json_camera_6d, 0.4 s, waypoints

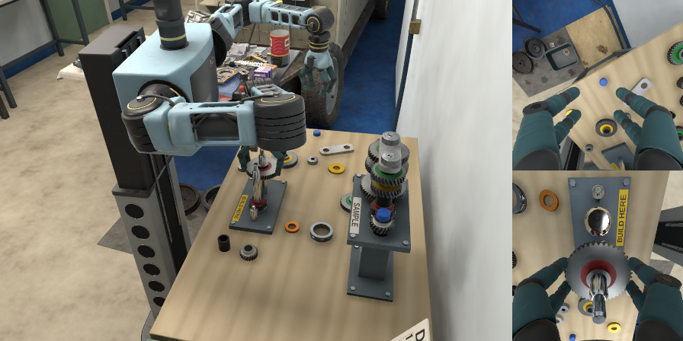R 19 -14 1214, 5 80 60, -97 -10 22, 77, tips 20 -45 131, 19 48 131, -19 48 132, -19 -46 131. L 201 -271 1453, 5 80 60, 72 39 -58, 48, tips 19 32 131, 19 -32 131, -19 -32 131, -19 32 131. Base. Camera 828, -5 -80 -60
{"right": {"position": [0.019, -0.014, 1.214], "rotation": [-0.240, 0.591, -0.770, -0.969, -0.104, 0.223], "gripper": 0.077, "thumb": [0.020, -0.045, 0.131], "index": [0.019, 0.048, 0.131], "middle": [-0.019, 0.048, 0.132], "ring": [-0.019, -0.046, 0.131]}, "left": {"position": [0.201, -0.271, 1.453], "rotation": [0.695, -0.458, 0.554, 0.718, 0.390, -0.577], "gripper": 0.048, "thumb": [0.019, 0.032, 0.131], "index": [0.019, -0.032, 0.131], "middle": [-0.019, -0.032, 0.131], "ring": [-0.019, 0.032, 0.131]}, "base": [0.000, 0.000, 0.000]}

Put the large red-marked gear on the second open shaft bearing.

{"right": {"position": [0.019, -0.014, 1.214], "rotation": [-0.239, 0.591, -0.771, -0.970, -0.103, 0.222], "gripper": 0.077, "thumb": [0.020, -0.048, 0.131], "index": [0.019, 0.051, 0.131], "middle": [-0.019, 0.050, 0.132], "ring": [-0.019, -0.048, 0.131]}, "left": {"position": [0.207, -0.243, 1.437], "rotation": [0.695, -0.457, 0.555, 0.717, 0.391, -0.577], "gripper": 0.060, "thumb": [0.019, 0.038, 0.131], "index": [0.019, -0.038, 0.131], "middle": [-0.019, -0.038, 0.131], "ring": [-0.019, 0.039, 0.131]}, "base": [0.000, 0.000, 0.000]}
